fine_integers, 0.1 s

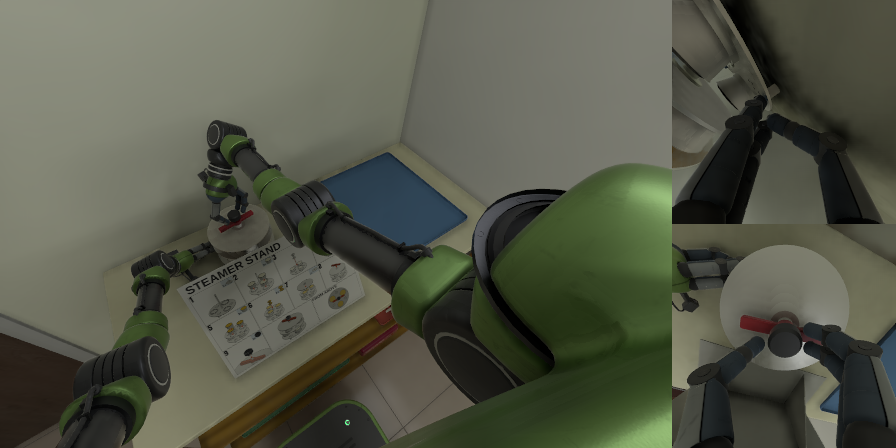R 734 -88 182, 0 0 -100, 47 -89 0, 42, tips 0 -30 145, 12 29 146, -12 29 146. L 781 22 22, 41 -77 -48, 32 62 -72, 0, tips 0 -9 135, 12 -28 158, -12 -12 156. Base. Head -33 51. Camera 98 -41 838, 52 -34 -78, -54 -84 0
73373,-8806,18163,30462,7518,19,4235,0,-3033,14500,1152,2932,14640,-1151,2892,14604,78148,2170,2180,1363,23258,-11745,0,0,-861,13530,1151,-2763,15779,-1151,-1225,15596,0,0,0,-5762,8979

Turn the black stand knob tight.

73386,-8768,18095,30467,7513,0,4263,0,-3051,14500,1152,2890,14633,-1151,2843,14598,77953,2097,1520,1407,23384,-11576,0,0,-1058,13386,1152,-1027,15548,-1152,-1027,15548,1,-7,-2,-5789,8977
